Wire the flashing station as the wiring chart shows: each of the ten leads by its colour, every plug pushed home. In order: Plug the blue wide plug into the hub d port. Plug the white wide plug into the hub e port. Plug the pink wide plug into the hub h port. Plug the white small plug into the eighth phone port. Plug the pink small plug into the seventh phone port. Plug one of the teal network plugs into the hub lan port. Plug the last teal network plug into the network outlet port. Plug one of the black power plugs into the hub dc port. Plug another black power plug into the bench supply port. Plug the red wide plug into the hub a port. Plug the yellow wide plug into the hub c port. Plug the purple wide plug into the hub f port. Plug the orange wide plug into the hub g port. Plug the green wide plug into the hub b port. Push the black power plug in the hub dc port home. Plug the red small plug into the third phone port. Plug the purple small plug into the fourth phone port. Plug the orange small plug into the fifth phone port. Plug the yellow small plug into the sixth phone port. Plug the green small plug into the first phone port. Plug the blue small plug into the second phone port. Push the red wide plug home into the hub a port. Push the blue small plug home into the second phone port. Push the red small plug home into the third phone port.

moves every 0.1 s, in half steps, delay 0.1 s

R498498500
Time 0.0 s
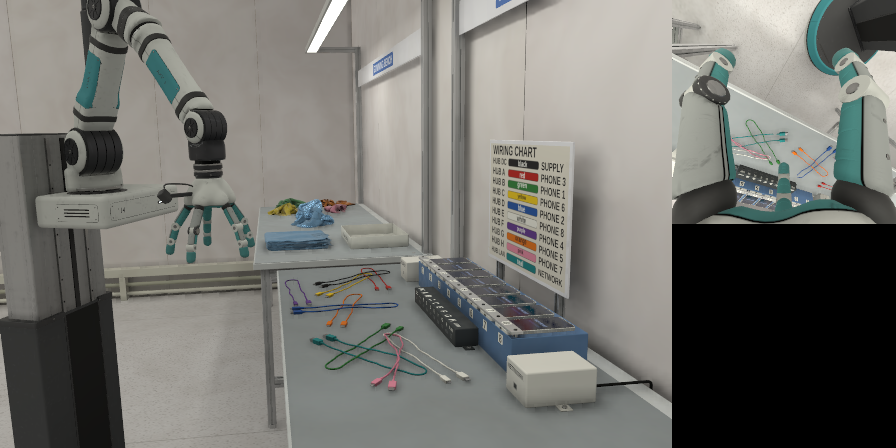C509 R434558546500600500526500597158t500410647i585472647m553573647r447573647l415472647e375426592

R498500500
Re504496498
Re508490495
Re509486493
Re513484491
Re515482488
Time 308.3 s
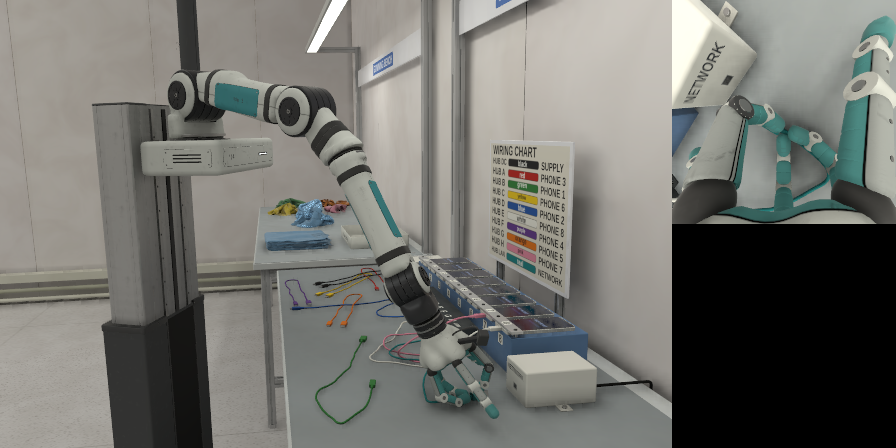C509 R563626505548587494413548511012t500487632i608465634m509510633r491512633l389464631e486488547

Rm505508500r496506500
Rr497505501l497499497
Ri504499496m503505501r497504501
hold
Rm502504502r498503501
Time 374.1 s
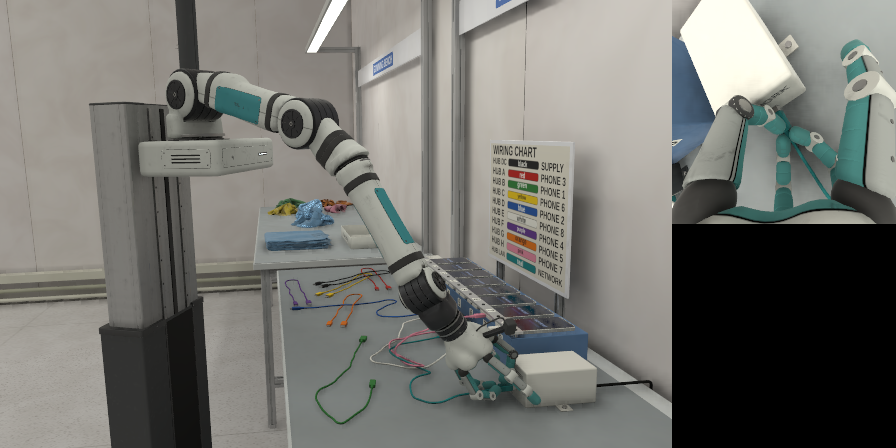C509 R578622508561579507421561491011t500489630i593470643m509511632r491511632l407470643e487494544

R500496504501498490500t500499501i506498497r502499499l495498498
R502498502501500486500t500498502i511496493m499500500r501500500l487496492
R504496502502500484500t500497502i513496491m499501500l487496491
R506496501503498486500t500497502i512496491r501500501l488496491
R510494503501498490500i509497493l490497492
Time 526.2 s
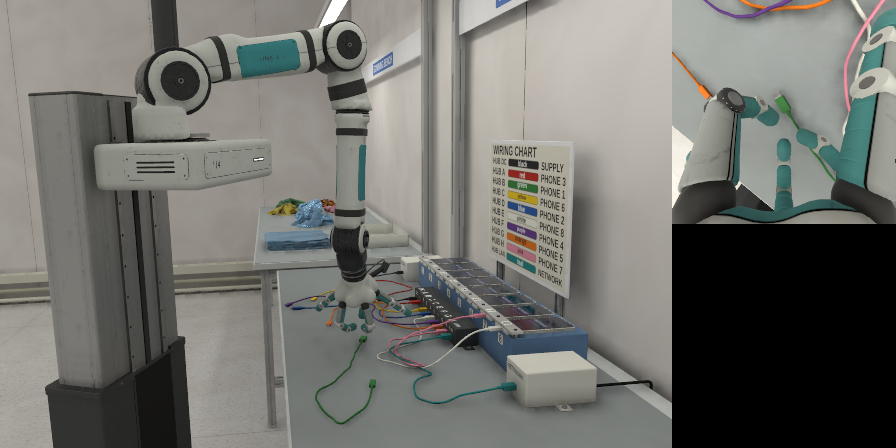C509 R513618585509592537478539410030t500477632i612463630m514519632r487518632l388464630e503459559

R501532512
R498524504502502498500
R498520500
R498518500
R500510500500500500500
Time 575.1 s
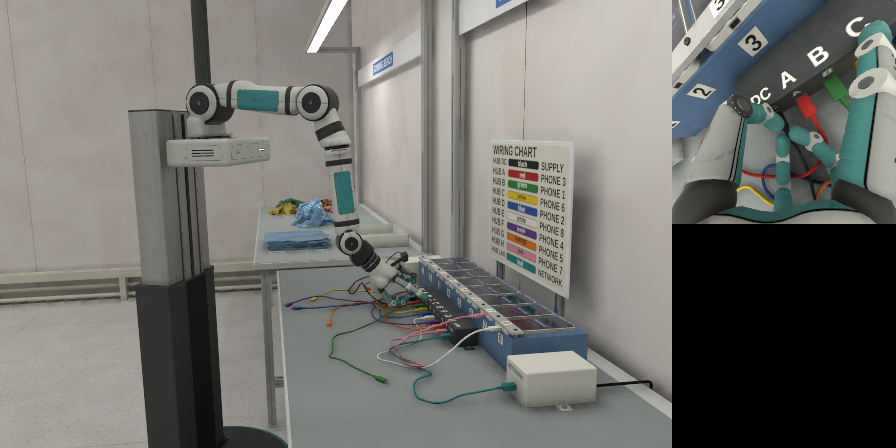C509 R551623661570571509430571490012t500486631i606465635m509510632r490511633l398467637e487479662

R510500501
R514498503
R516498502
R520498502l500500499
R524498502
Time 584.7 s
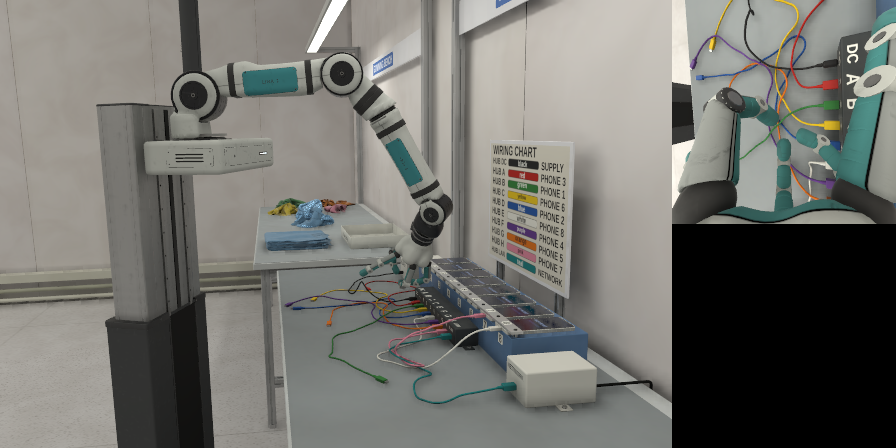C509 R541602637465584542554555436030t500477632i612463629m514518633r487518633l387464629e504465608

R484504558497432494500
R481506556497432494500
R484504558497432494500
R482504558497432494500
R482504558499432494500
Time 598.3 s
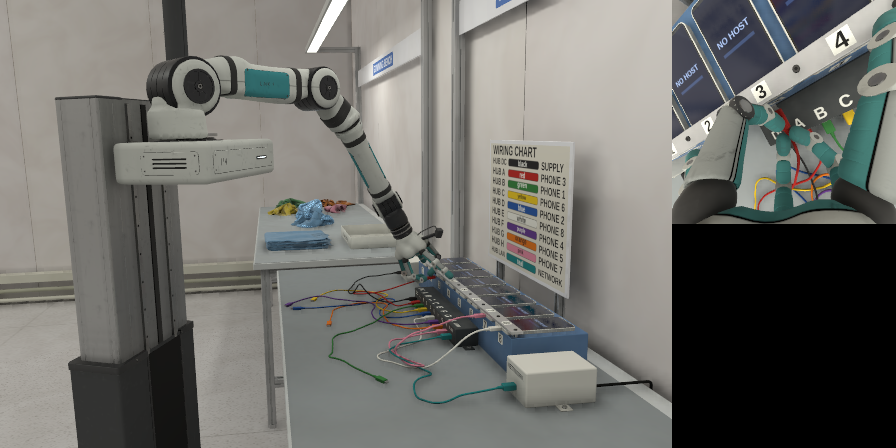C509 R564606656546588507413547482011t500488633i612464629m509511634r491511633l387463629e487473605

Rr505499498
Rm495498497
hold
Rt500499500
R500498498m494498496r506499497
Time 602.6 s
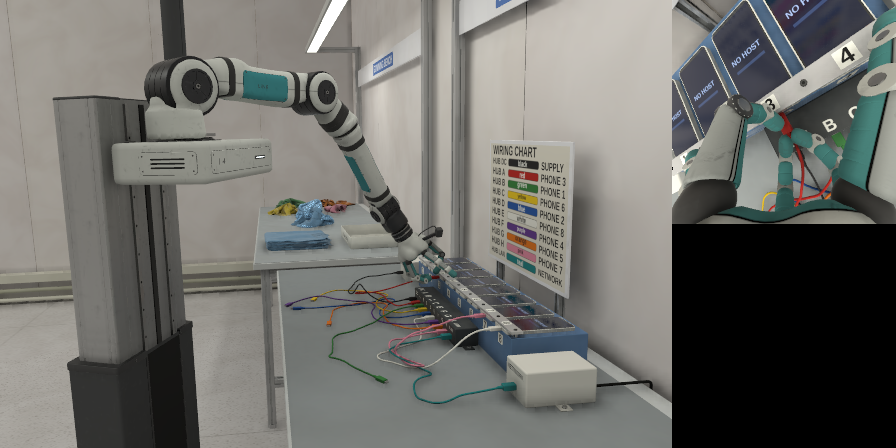C509 R568606657556582508419557487016t500486633i612464629m509515632r492515632l387463629e487476605

R520496502m490487492r508491494
hold
Rm490486492r508490493
hold
R520494500t500497500m492487491r506491493
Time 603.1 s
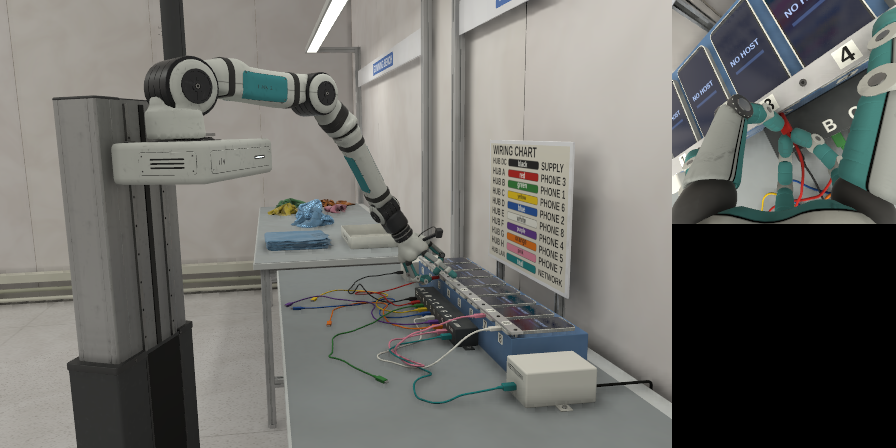C509 R568606657556583508418556487015t500486633i612464629m509514633r492514633l387463629e487476605

R508494499t500494500m494491492r504495494
R498496498t500491500m498495493r501499494
R498496498t500491500m500498494r499503495
R500492498t500494500m501501496r498505497
R500488498m502502498r498506499
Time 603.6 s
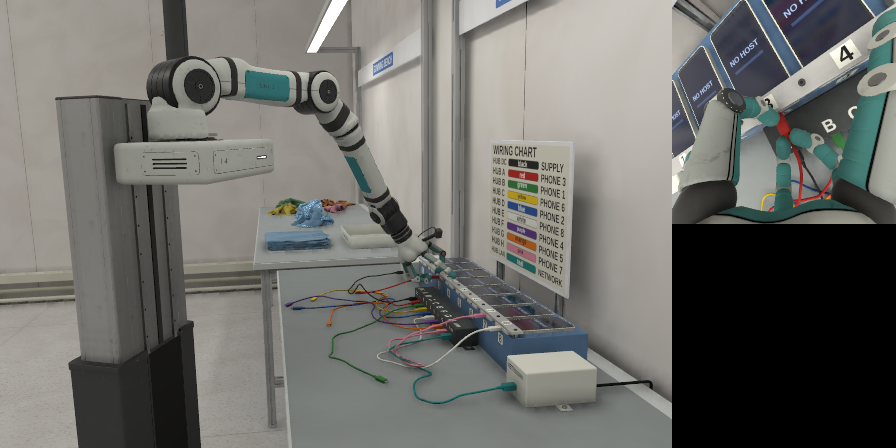C509 R568606657557582509419557488021t500476633i612464629m509512629r490513628l387463629e487475605

R498486498m502503499r498506501
R496480498m502504501r498505502
R494474497m504506504r497503504
R485470495m503505505r497501504
R477468494
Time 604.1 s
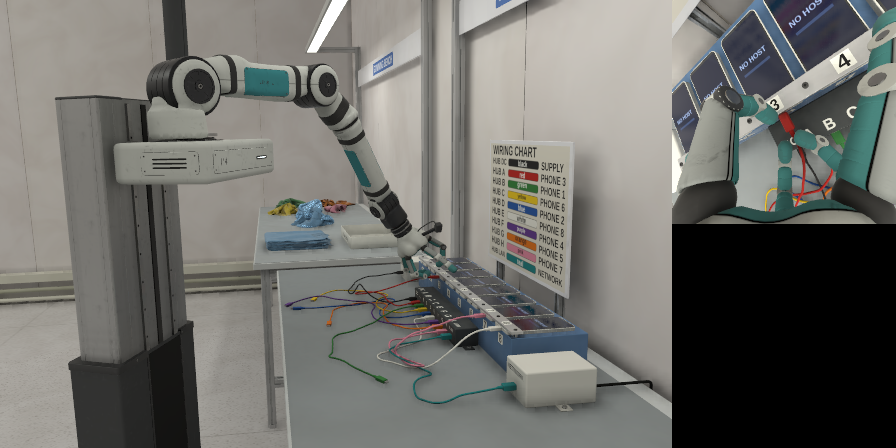C509 R568601657557582509419557488031t500475633i612464629m513517630r487520630l387463629e487471605

R471468493m501502502
R471472493
R482482496
R492492499
hold
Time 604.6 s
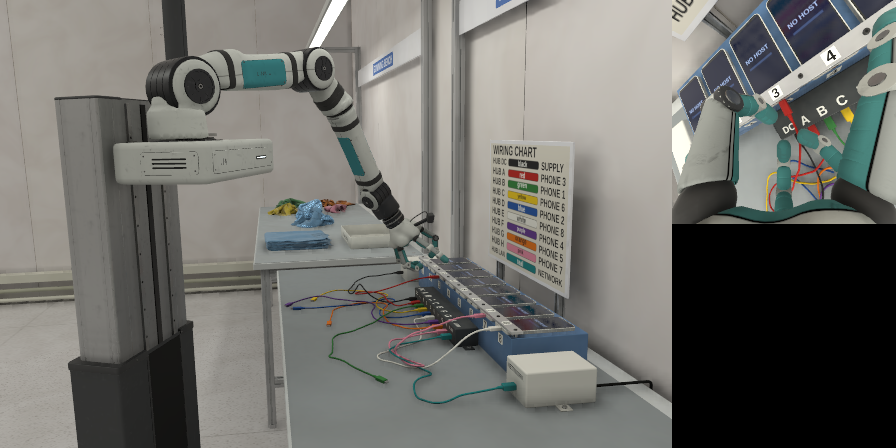C509 R562595656557582509419558488034t500475633i612464629m514520632r485520632l387463629e485461606

hold
R492496519
R488496541
R487496552
R489494549
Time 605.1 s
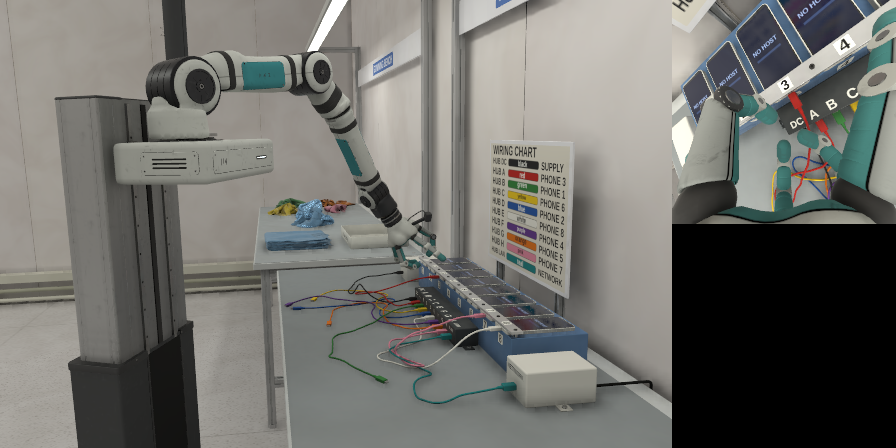C509 R561595663557582509419557488034t500475633i612464629m514520632r485520632l387463629e483463608

R491496527
R495496507
hold
hold
hold
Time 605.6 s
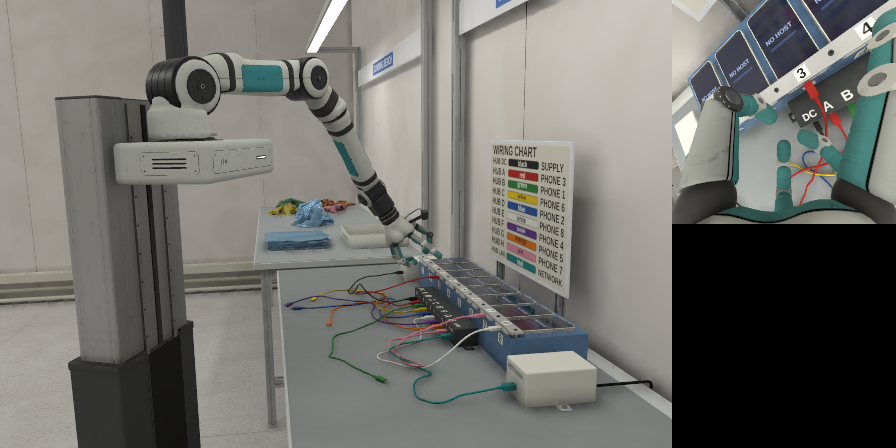C509 R560595668557582509419557488034t500475633i612464629m514520632r485520632l387463629e481466610

hold
R476502498500506500500t500501500
R450506499500514502500t500503499i498500502m499498499r502498499l502501502
R426510503500528504500t500502500i501500500m499499500r501499500l500500501
R412512505500542504500t500501499i500500501m499499499
R410512505501556506500t500503498i496501503m498497498r502497498l503501503
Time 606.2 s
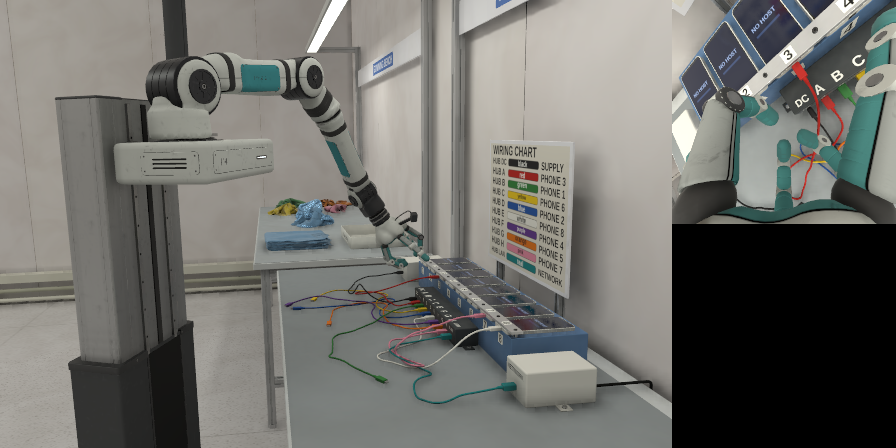C509 R551596668556583502417556498031t500477632i612463630m514519632r486519632l388464630e477466614

R416510504501566508500t500501500i499500500m500499500r501500500l500500499
R416512504501568510500t500502499i499500501m499498499r501498499l502501502
R418512504503568510500t500499502i503499497m501501502r499501502l498499498
R420512502505568508500r499501501
R420510502505568508500m501501501
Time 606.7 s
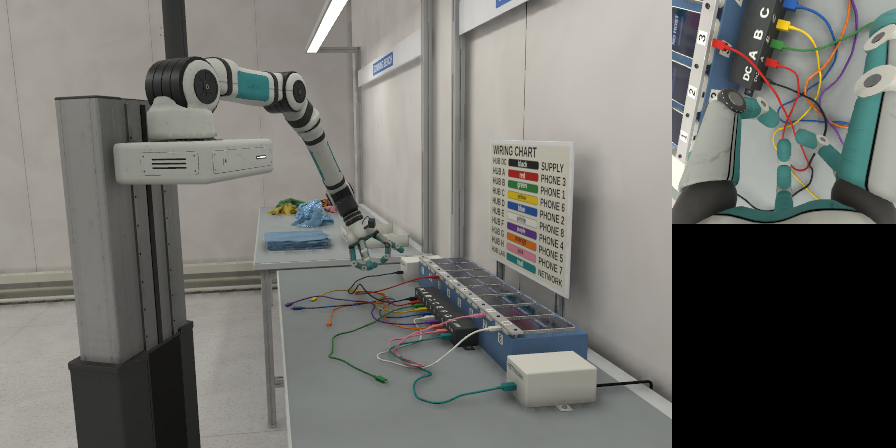C509 R527600670542587473427550547027t500479631i612464630m513517631r487518632l389464630e466474621

R420510502505568508500t500499500i501500499
R422512502507568505500
R422512502509568505500
R422510500509568505500
R424510499508568503500
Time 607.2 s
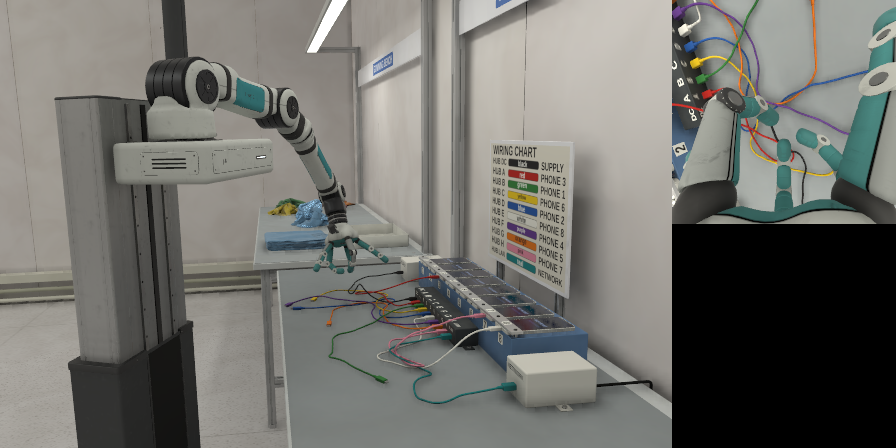C509 R504604670515590460470543585030t500477632i613463629m514518632r486519633l388463629e461483623

R422510500508570501500
R422510500510570501500
R422512500510566499500
R418518500508558499500
R414522500506548499500
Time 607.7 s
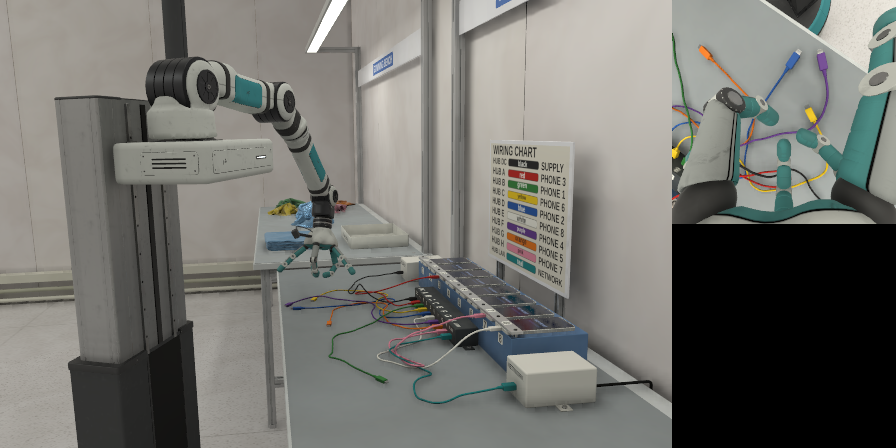C509 R481608671490593466529535589030t500477632i613463629m514518632r486519633l388463629e459478624

R426522499504532500500
R448516499502518500500
R472510499502508502500
hold
hold
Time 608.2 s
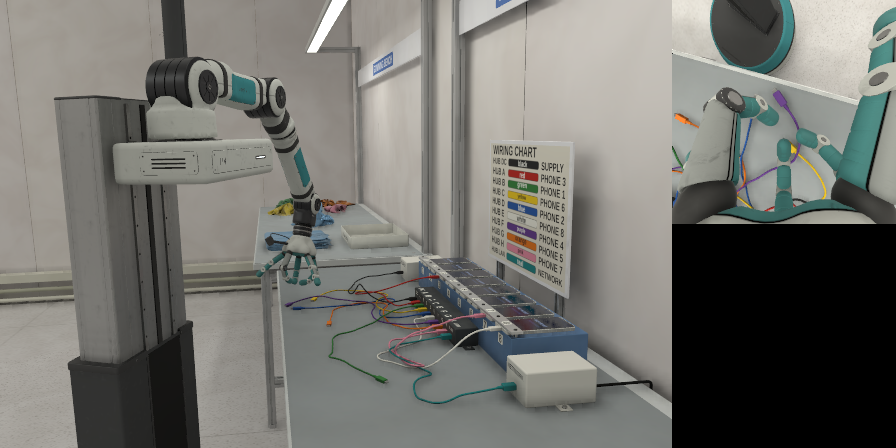C509 R464613672482595473552533579030t500477632i613463629m514518632r486519633l388463629e453476626

hold
hold
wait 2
R502498496
hold
hold
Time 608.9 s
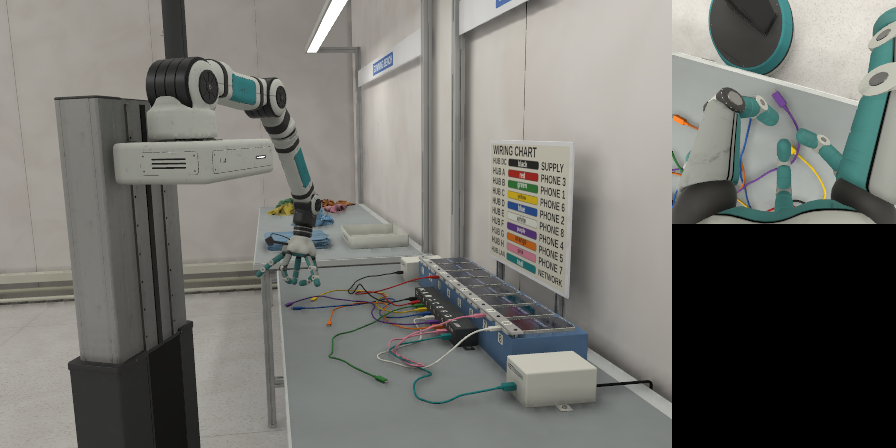C509 R464613672482595473552533579030t500477632i613463629m514518632r486519633l388463629e454476626

hold
R495514488
R488530479500498500500
R486538475500496500500
R488538477500496500500
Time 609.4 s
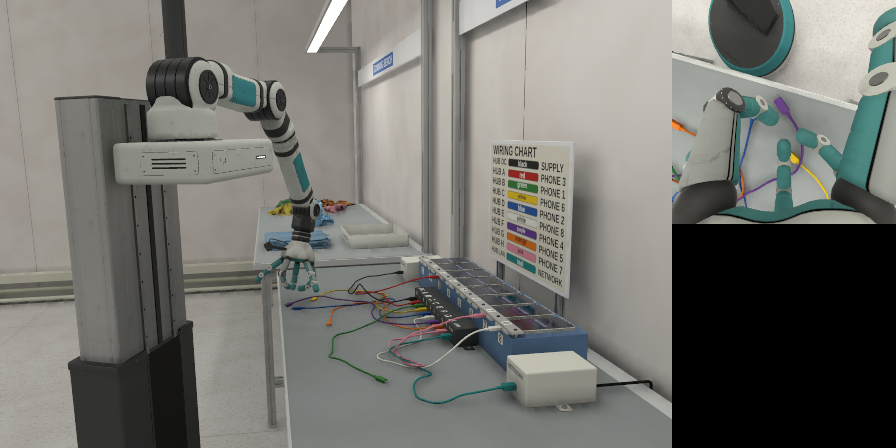C509 R463618669482594473551533580030t500477632i613463629m514518632r486519633l388463629e453478626

R490534483
R495524490
R497520494
R500518498502498500500
R500512498
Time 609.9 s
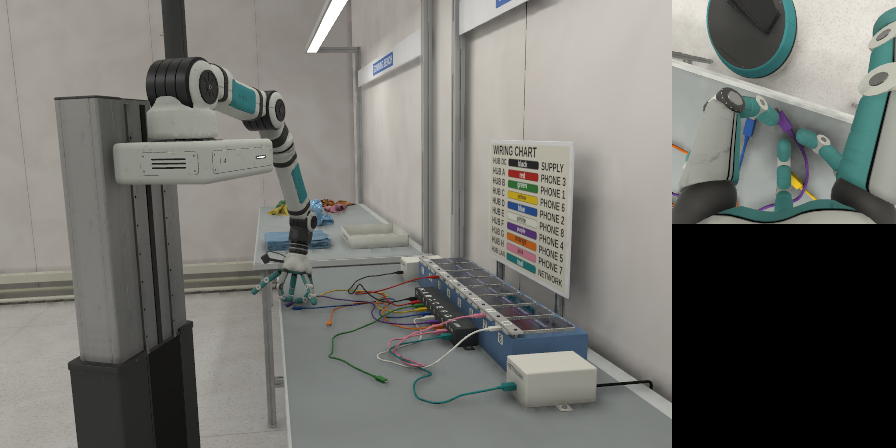C509 R461627667483595472549533581030t500477632i613463629m514518632r486518632l388463629e453485626

hold
hold
Rt500503500m498499501r502499501
Rt500507500m496496501r504496501
Rt500510500m494493501r506494501
Rt500505500m496497500r505497500
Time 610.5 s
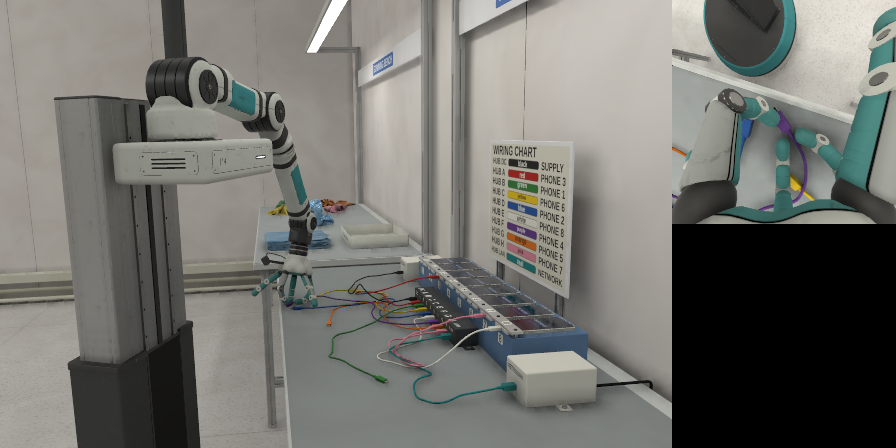C509 R461627667483595473549531581023t500481633i613463629m512515633r487515633l388463629e452485626

R497502494t500502498i498500502m498498498r503499498l502501502
Rt500503498i496501504m497497498r503497498l506502505
Ri494502505
Ri494502505l506502505
Ri494502505l506502505
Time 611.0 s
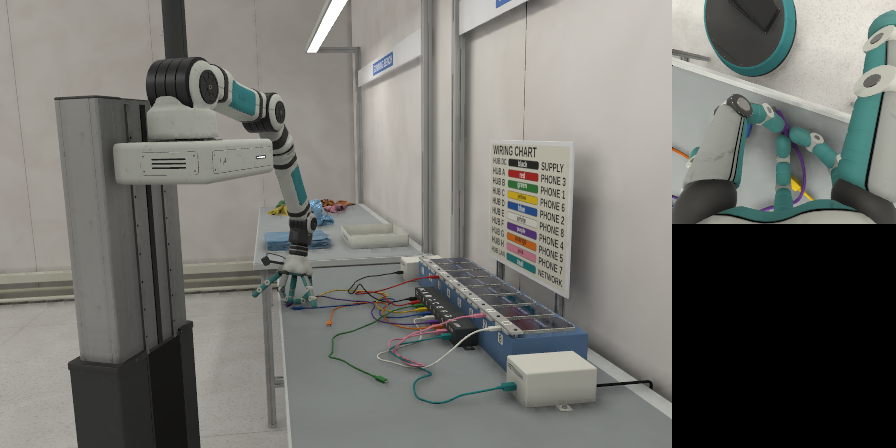C509 R461627667483595473549532581012t500487631i610464632m509511632r490511631l392465633e452485626

Rt500501500i494502505r503499499l506502505
Ri494502504l506502504
Ri494502504r503499499l506502504
Ri494502504l505502503
R498502496i494502504l506502503
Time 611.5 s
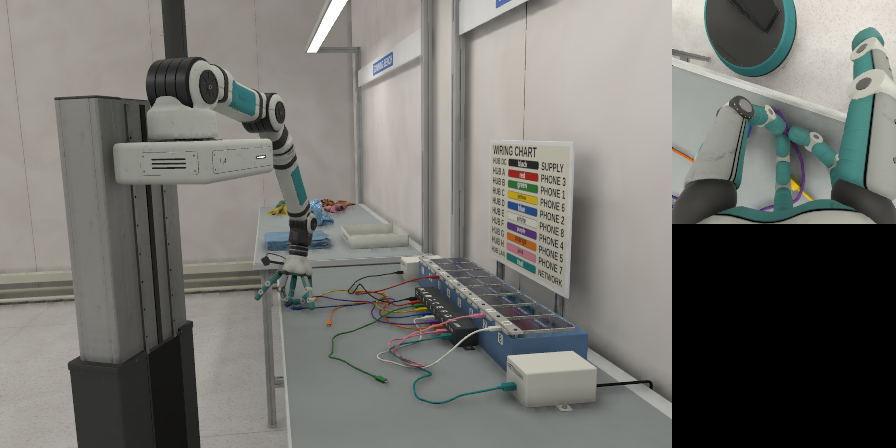C509 R461627667483595473549532581010t500489630i600467639m509510632r491511632l400467639e452485626

R498504496i494502503l505502503
Rm497499499r503499499
Ri498501501
hold
Rt500501500
Rr503499499
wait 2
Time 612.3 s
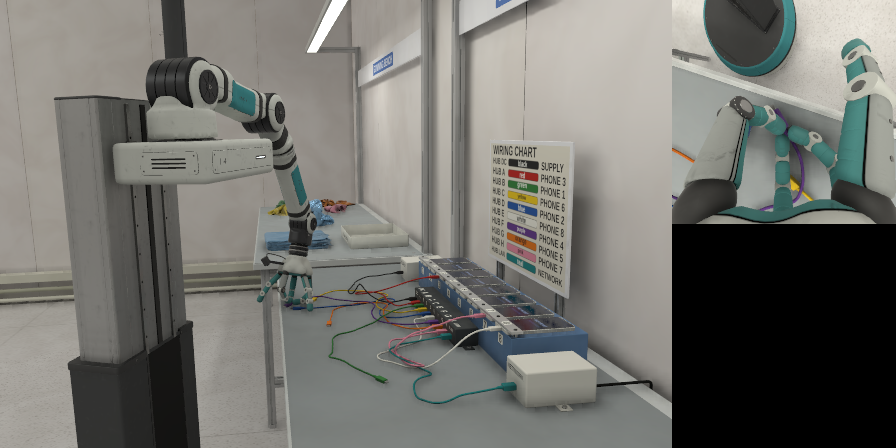C509 R461627667483595473549532581008t500490630i594470643m508509632r490510632l406470643e452486626

Rm497499498
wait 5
R497498494
R497492494
R499482494498500500500
R504472496498496500500
R508460495498490502500
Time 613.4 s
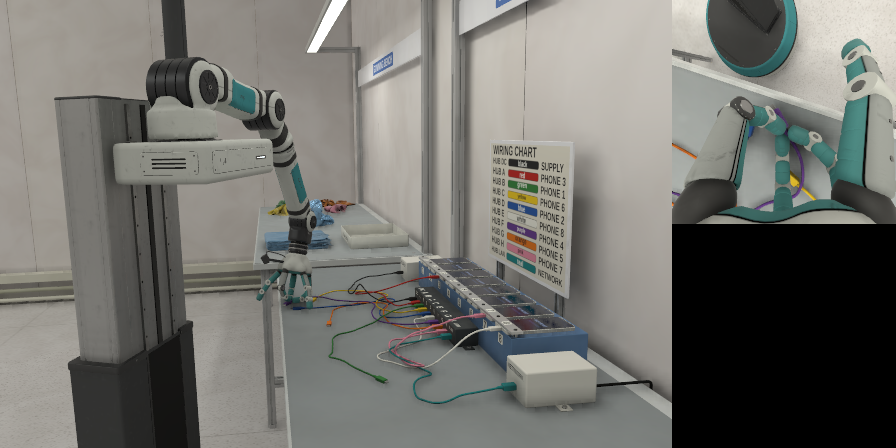C509 R461624666483594472548533581008t500490630i594470643m508509632r490510632l406470643e452482626

R511446493496484502500
R515434490496480502500
R515430490496478502500
R513434491496480500500
R511446491494484501500
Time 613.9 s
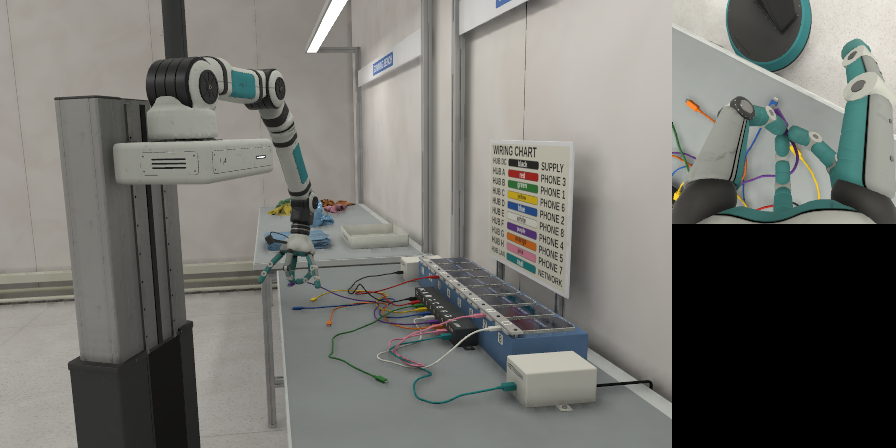C509 R465609665487593467534535587008t500490630i594470643m508509632r490509632l406470643e453471626

R507464493496488500500
hold
hold
R500500498
hold
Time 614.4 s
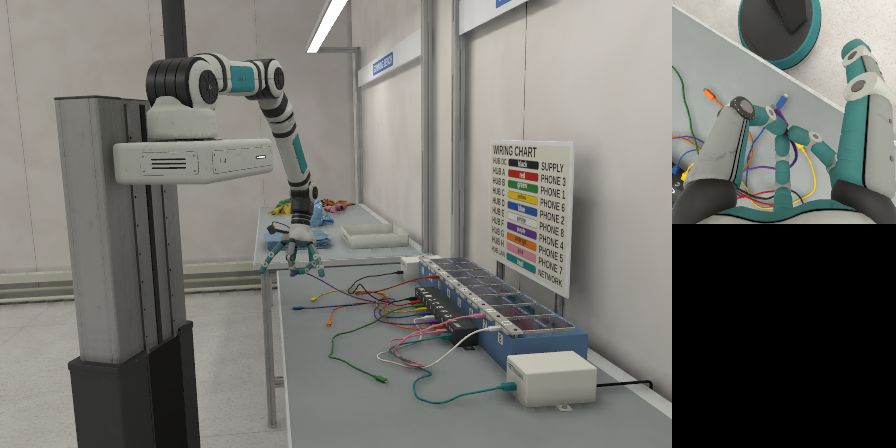C509 R466603664489593464528537589008t500490630i594470643m508509632r490509632l406470643e453464626

R500498498 B502496500
B506485500
B512471500
B517460500
B519456500
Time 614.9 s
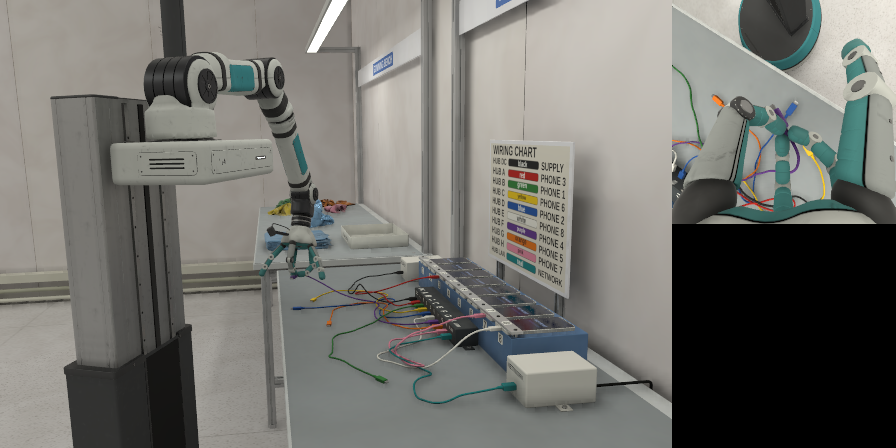C509 R467603655489593464528538588008t500490630i594470643m508509632r490509632l406470643e454464619

B518459500
B514469500
B507484500
hold
hold
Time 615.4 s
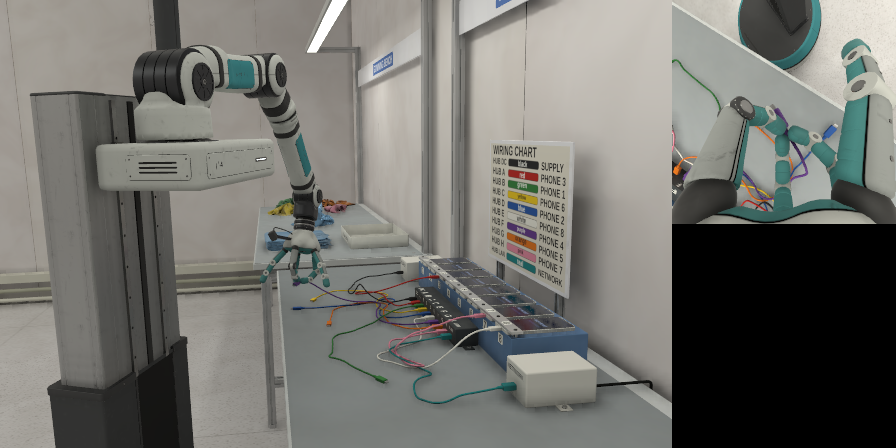C509 R471603636489593465528537589008t500490630i594470643m508509632r490509632l406470643e457465599

hold
hold
hold
hold
hold
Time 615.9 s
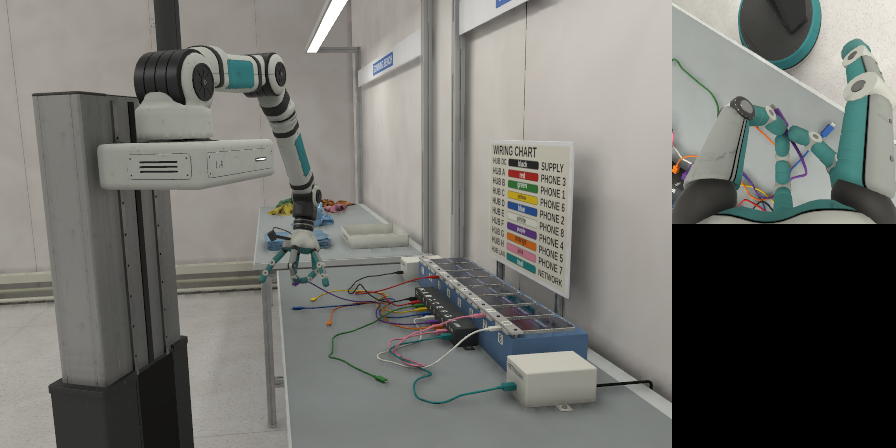C509 R470603637489593464528537589008t500490630i594470643m508509632r490509632l406470643e457464599

hold
R507496493500488500500
R517494486500476500500
R524494482498466500500
R530494479498456500500
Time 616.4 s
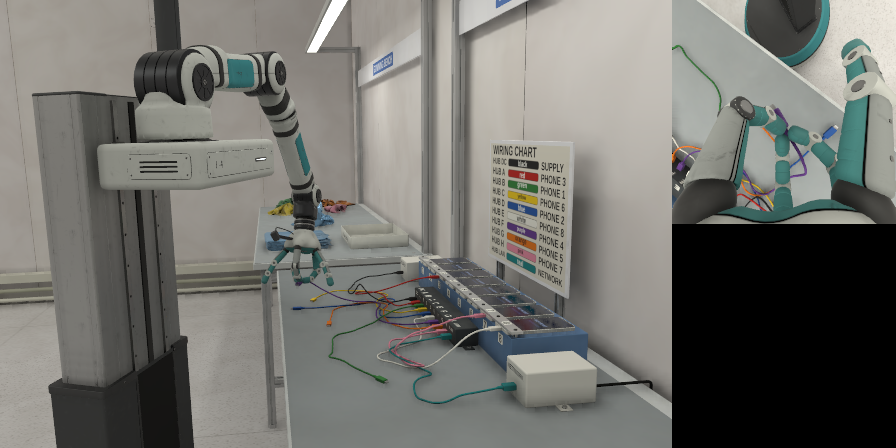C509 R474602635495592462513538592008t500490630i594470643m508509632r490509632l406470643e457463599

R534494477498452500500
R534492475498452498500
R534492475498452498500
R534494477498452498500
R538494480498450498500
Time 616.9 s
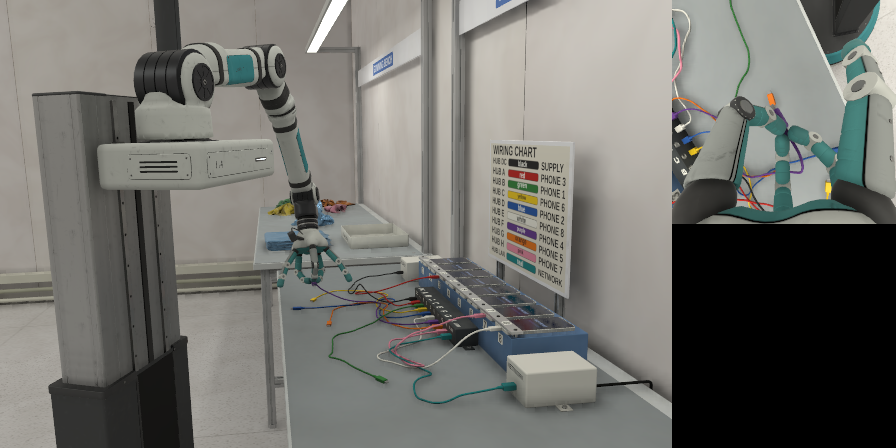C509 R483601629511592462474540588008t500490630i594470643m508509632r491509632l406470643e457460598

R540496482498450498500
R545496486498452498500
R549496489498452498500
R549498489500452498500
R549498491500452498500
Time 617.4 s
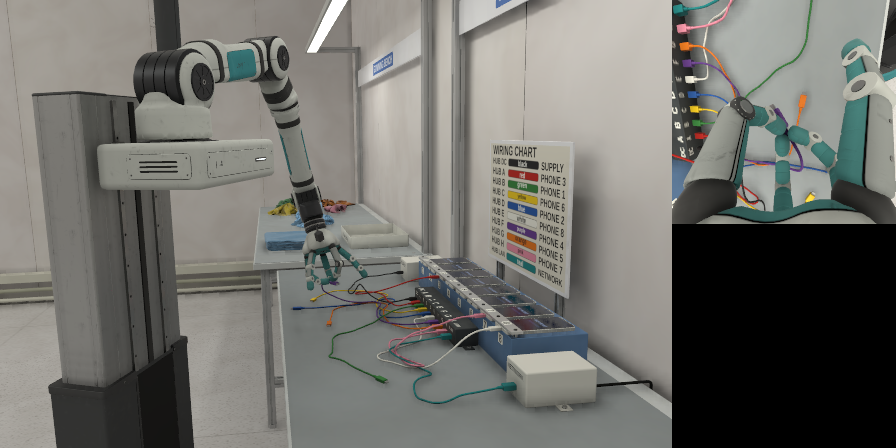C509 R496601626528591470437541566008t500490630i594470643m508509632r491509632l406470643e459455596

R551498491500452496500
R553498491500450496500
R556498493500450498500
R560498494500452498500
R572500499500454496500
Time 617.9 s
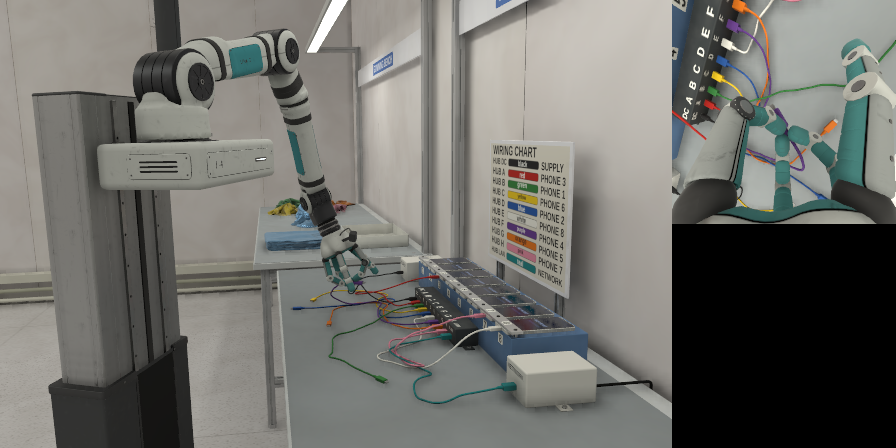C509 R512601625540590486414543529008t500490630i593470643m508509632r491509632l406470643e465452593

R583500508499454494500
R590502513501458494500
R592504515502462496500
R592504515500470498500
R590502515500478498500
